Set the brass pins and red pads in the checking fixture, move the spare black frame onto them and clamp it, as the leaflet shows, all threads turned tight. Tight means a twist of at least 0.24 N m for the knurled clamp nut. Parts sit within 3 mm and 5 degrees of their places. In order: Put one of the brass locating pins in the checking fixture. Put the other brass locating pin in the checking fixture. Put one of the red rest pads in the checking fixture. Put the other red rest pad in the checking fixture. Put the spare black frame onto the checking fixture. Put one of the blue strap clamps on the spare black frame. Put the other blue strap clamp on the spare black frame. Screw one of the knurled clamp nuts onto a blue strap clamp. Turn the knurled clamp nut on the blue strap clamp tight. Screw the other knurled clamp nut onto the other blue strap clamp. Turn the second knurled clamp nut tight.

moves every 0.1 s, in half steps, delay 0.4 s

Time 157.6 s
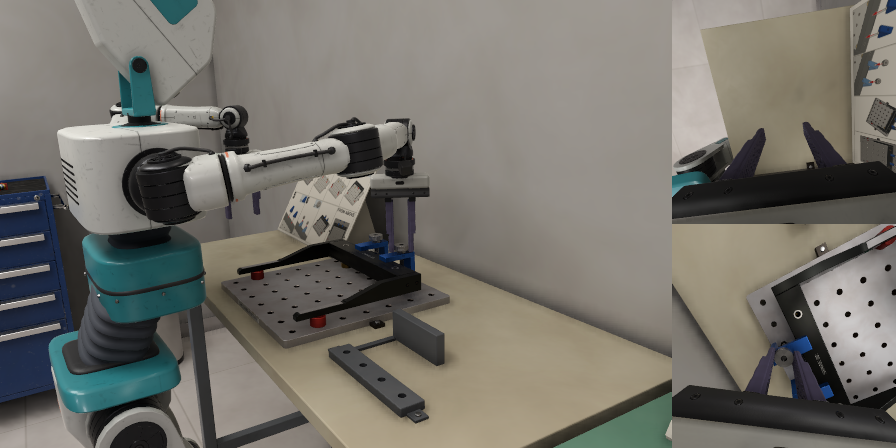C514 R532597563500600500402500521032e506529492 L430588631500600500588500548069e356519643

R500500500500608500500
R500500500500608500500
R500500500500608500500
R500500500500610500500
R500500500500610500500e497488500
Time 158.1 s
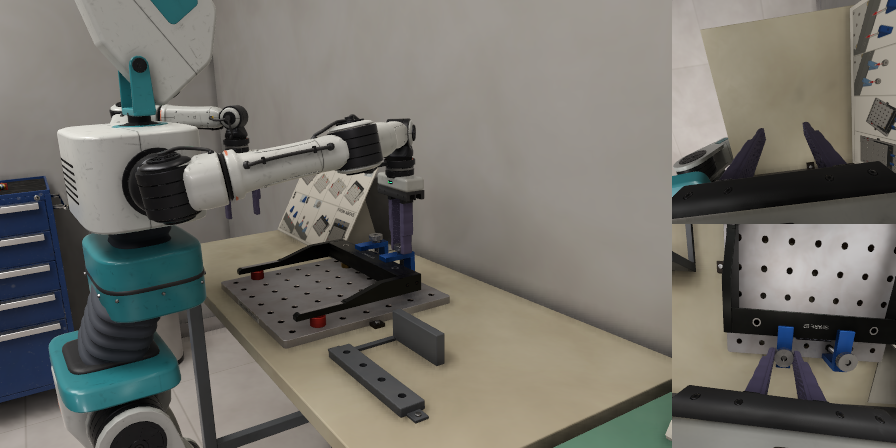C514 R532597563500600500469500595032e506528492 L430588631500600500588500548069e356519643

R502500501500602500500
R500500500500566500500
R500500500500524500490
R500500500500504500490
R500500500500502500490
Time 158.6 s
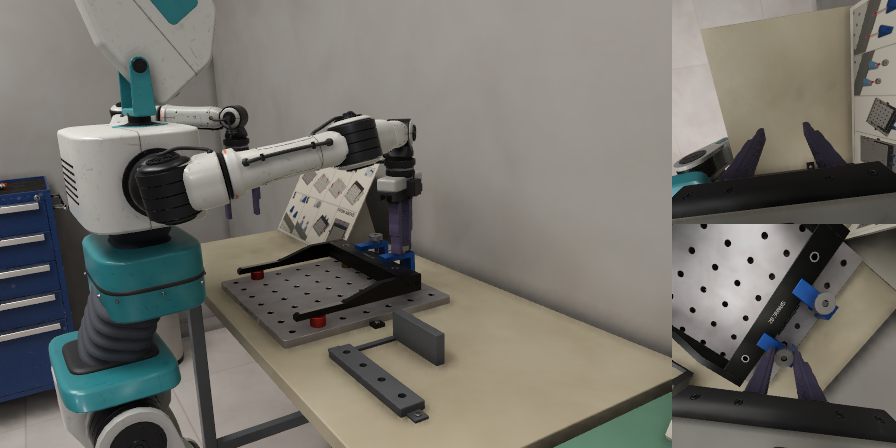C514 R532597563500600500564500577034e506526492 L430588631500600500588500548069e356519643

hold
hold
hold
hold
R500500500500500500517
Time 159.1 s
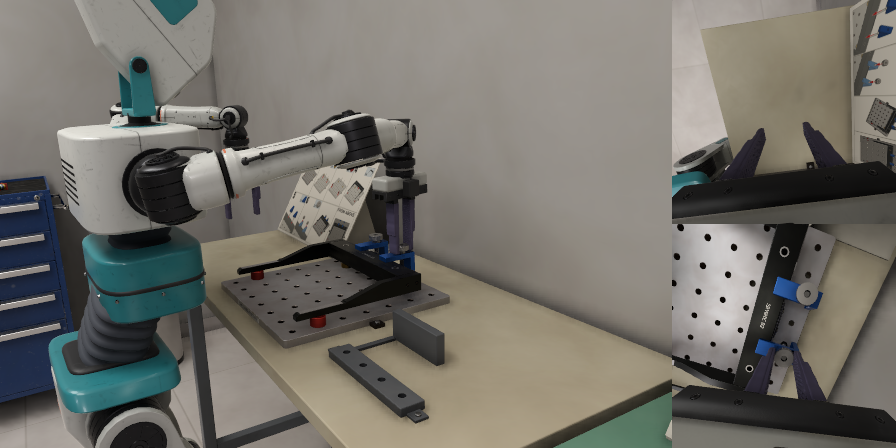C514 R532597563500600500578500562033e505525492 L430588631500600500588500548069e356519643

hold
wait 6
R500490500
R500472500
R500448497
R496426489
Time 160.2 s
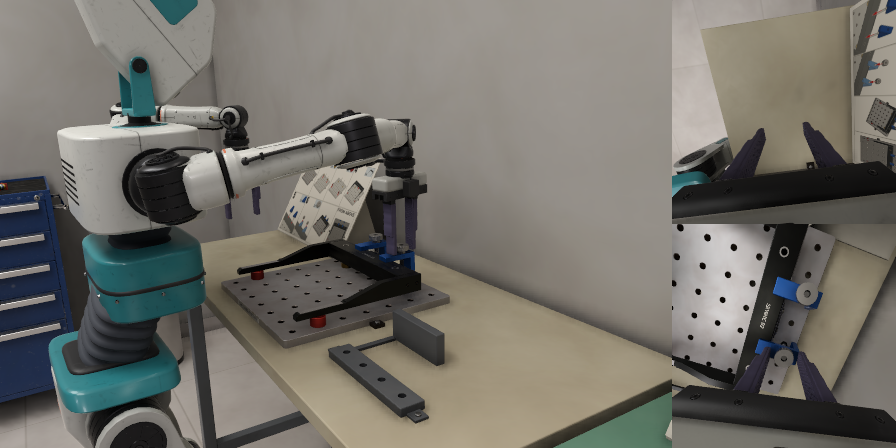C514 R532597563500600500578500562050e505525492 L430588631500600500588500548069e356519643

R489428464
R478454431
R474478408
R471492400
R469500399
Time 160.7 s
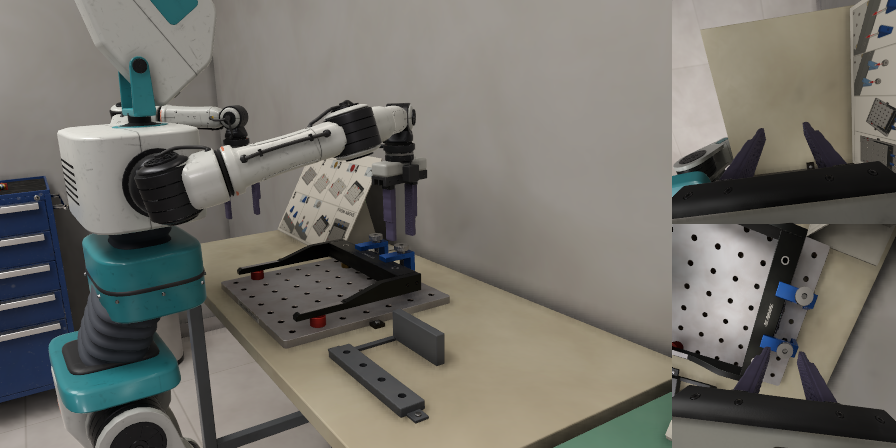C514 R532586562500600500578500562050e505520491 L430588631500600500588500548069e356519643

R469502399
R469502399
R472502404
R476502421
R482500444
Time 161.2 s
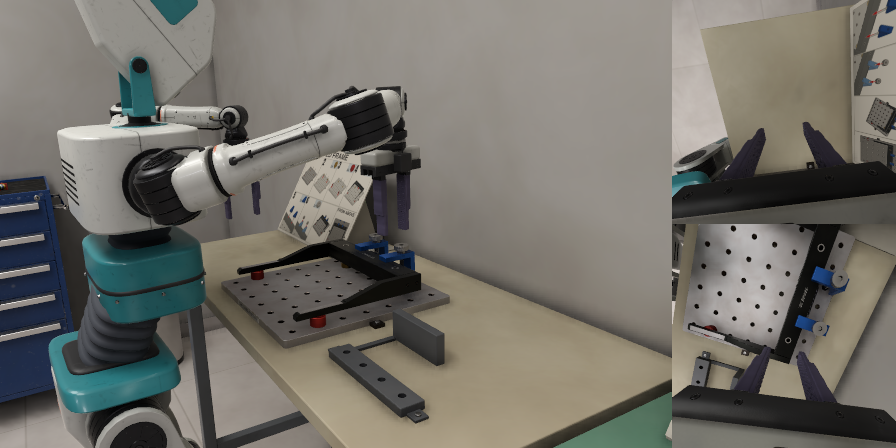C514 R525579538501600501578499562050e508516464 L430588631500600500588500548069e356519643

R491500468
R496502486e495494490
hold
R499500502
hold
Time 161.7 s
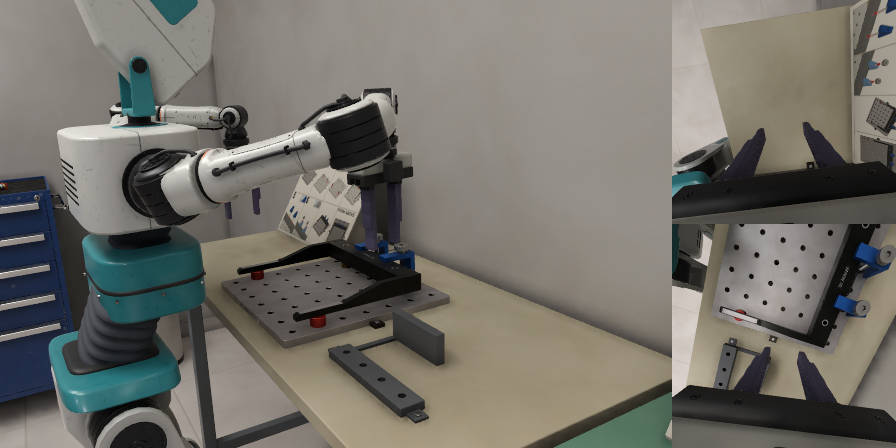C514 R518579515501600501578499562050e504518441 L430588631500600500588500548069e356519643

hold
hold
hold
hold
hold
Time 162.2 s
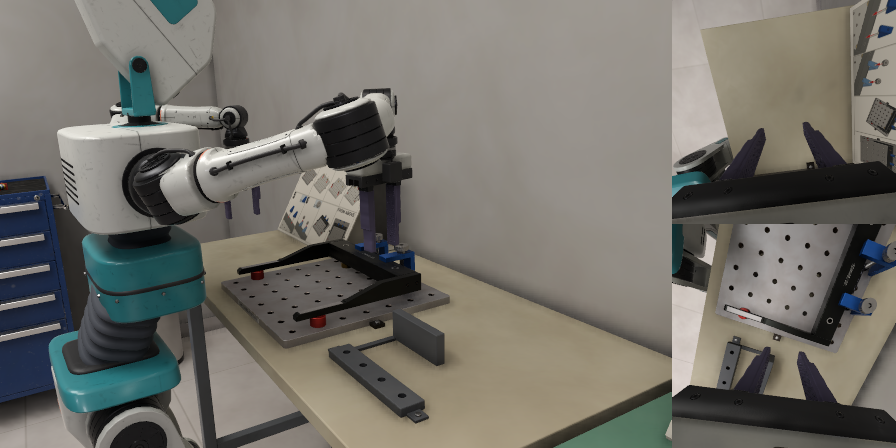C514 R517580514500600500578500562050e503518440 L430588631500600500588500548069e356519643

hold
hold
hold
hold
hold
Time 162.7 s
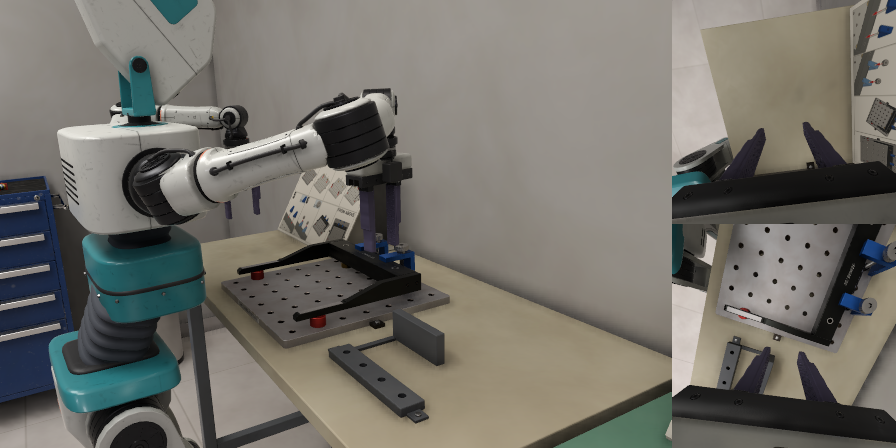C514 R517580514500600500578500562050e503518440 L430588631500600500588500548069e356519643

hold
hold
hold
hold
hold
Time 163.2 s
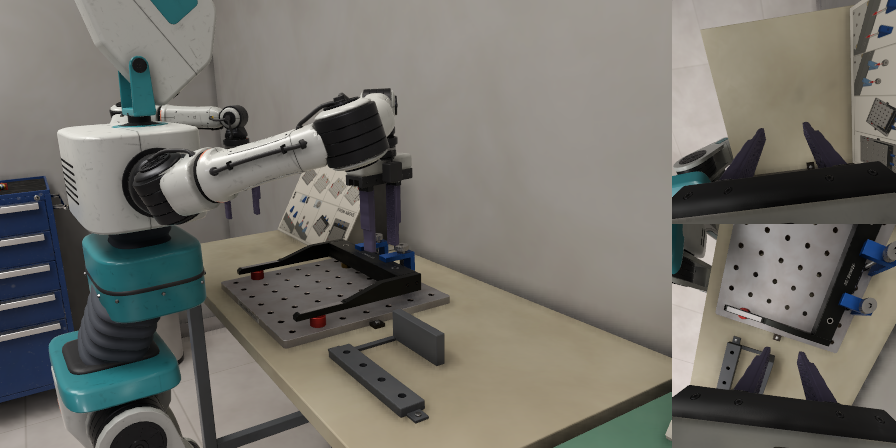C514 R517580514500600500578500562050e503518440 L430588631500600500588500548069e356519643

done
